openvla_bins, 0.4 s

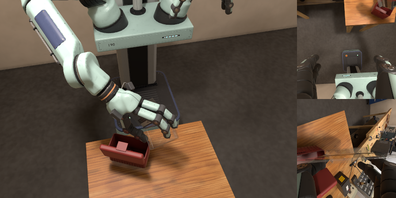R 22 101 712, 70 63 34, 64 -34 -68, 93, tips 0 -62 177, 15 62 178, -15 45 178. L 169 -288 759, 1 64 77, -98 17 -13, 152, tips 0 92 177, 15 -91 178, -15 -91 178. Camera 1673, -1 -64 -77

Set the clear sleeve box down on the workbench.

152 138 133 89 83 134 131 128 128 128 128 128 128 128 128 128 128 128 128 128 128 128 255 128 128 128 128 128 128 128 128 128
